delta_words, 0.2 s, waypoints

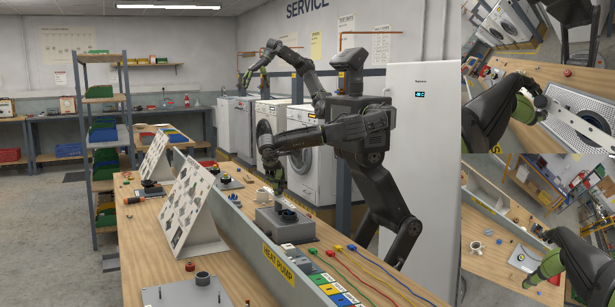R 129 64 2000, 0 100 0, -95 0 -30, 96, tips 15 -12 123, 21 106 124, 4 106 125, -13 107 122, -28 104 102. L 169 450 1475, -1 100 0, -33 -1 -94, 38, tips 15 -20 125, 24 -73 125, 6 -73 125, -10 -40 64, -21 -39 59. Base. Camera 600, -1 20 98, 100 3 0

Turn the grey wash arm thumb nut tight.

R right 0 L right 0 ccw 26 open 1t500500500i500499500m500500500r500500502l500500501 B500500500
